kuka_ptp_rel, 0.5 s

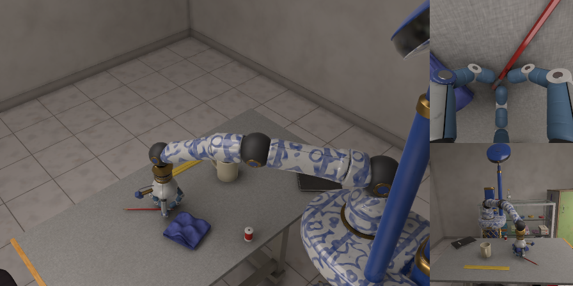R joints -39 78 -20 40 22 64 67, 603 340 4, 0 0 -100, 74 -67 0, 20, tips 0 -18 133, 16 9 133, -16 9 133. Torso joints 520. Camera -322 909 1191, 58 -50 -64, -66 -75 -1

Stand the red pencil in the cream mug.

PTP_REL {A1 0.12, A2 0.76, A3 0.09, A4 -0.79, A5 -0.03, A6 -0.03, A7 0.17}
GRIP(20.3)
